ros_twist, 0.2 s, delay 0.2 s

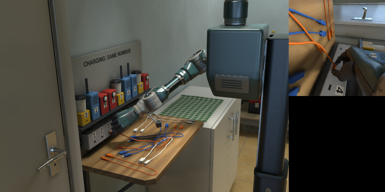R 573 -48 64, 79 2 -62, 1 100 4, 3, tips 15 33 124, 17 58 125, 6 45 62, -10 43 56, -22 42 51. Base. Camera -146 1043 625, 43 -85 -29, -90 -44 -3

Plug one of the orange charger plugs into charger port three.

twist: {linear: {x: 0.016, y: -0.005, z: 0.002}, angular: {x: 0.00, y: 0.00, z: 0.00}}
gripper: {position: 0.000}
thumb: {thumb_x: 0.000, thumb_y: 0.000, thumb_z: 0.000}
index: {index_x: 0.000, index_y: 0.000, index_z: 0.000}
middle: {middle_x: 0.000, middle_y: 0.000, middle_z: 0.000}
ring: {ring_x: 0.000, ring_y: 0.000, ring_z: 0.000}
little: {little_x: 0.000, little_y: 0.000, little_z: 0.000}
cmd_vel: {linear: {x: 0.000, y: 0.000}, angular: {z: 0.00}}
